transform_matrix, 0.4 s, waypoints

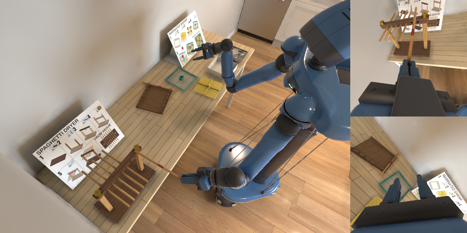R 611 -269 318, 82 -8 -57, 40 -63 66, 44. L 484 553 306, 84 6 -54, -20 -89 -41, 9. Base. Camera 468 904 1234, 12 -58 -81, -97 -25 4
right matrix: 0.416 0.403 0.815 0.611 0.770 -0.633 -0.081 -0.269 0.484 0.661 -0.574 0.318; gripper: 0.044
left matrix: 0.504 -0.196 0.841 0.484 -0.448 -0.892 0.061 0.553 0.738 -0.408 -0.538 0.306; gripper: 0.009
base: 0.000 0.000 0.000

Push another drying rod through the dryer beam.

right matrix: 0.417 0.403 0.815 0.611 0.770 -0.633 -0.081 -0.269 0.483 0.661 -0.574 0.318
left matrix: 0.524 -0.273 0.806 0.484 -0.559 -0.825 0.084 0.606 0.642 -0.495 -0.585 0.267; gripper: 0.000
